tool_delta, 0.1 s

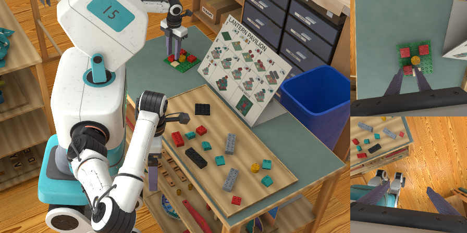R -33 1083 876, 0 100 0, 2 0 -100, 128. L 31 1359 1785, 1 100 1, 72 0 -69, 39. Base. Camera 2146, 2 70 71, 100 -3 0

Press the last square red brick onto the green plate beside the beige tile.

R500500500 L488519469500500501504 B500500500
